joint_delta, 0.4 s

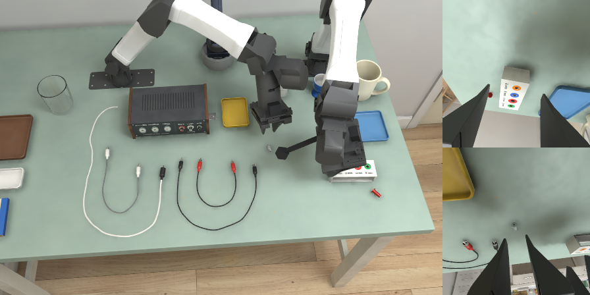R joints 63 37 72 52 112 49, 310 115 54, 47 11 -88, -18 98 2, 27. L joints 12 24 87 72 114 99, 427 251 69, 4 41 -91, -100 7 -1, 74. Camera 926 -44 998, -51 3 -86, 7 100 -1

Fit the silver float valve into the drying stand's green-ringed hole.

R501509494497501502500 L499501499499500500500
